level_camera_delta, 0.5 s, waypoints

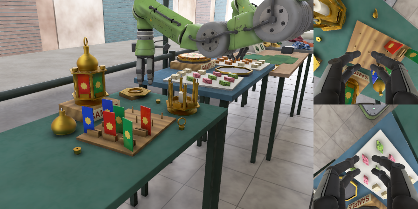R 409 220 1345, 0 100 0, -95 0 -30, 28, tips 19 -22 146, 18 22 146, -18 22 146, -18 -22 146. L -40 241 948, 1 100 1, -9 1 -100, 24, tips 19 20 147, 18 -20 147, -18 -20 147, -18 20 147. Base. Camera 422, 0 34 94, 100 0 0

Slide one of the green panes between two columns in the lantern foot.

R500500500500500500501t499500500i500500500m500501500r500500500 L417522393500547501499t500500500i500500500m500500500r500500500 B500500500
